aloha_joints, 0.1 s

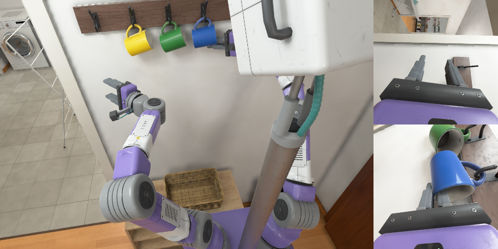R joints 3 41 45 37 2 50 47, 652 -17 984, 59 79 -16, 13 10 99, 14. L joints -28 -15 -16 116 -118 60 -2, 444 398 946, 72 69 0, 11 -12 99, 50. Torso joints 400. Camera -296 210 1417, 73 -8 -68, -15 -99 -4
[-0.488, -0.257, -0.285, 2.023, -2.053, 1.050, -0.031, 0.53, 0.055, 0.722, 0.778, 0.651, 0.036, 0.876, 0.813, 0.15, 0.400]

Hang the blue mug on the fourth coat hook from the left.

[-0.488, -0.257, -0.285, 2.024, -2.053, 1.051, -0.031, 0.53, 0.055, 0.722, 0.778, 0.652, 0.036, 0.875, 0.813, 0.54, 0.400]
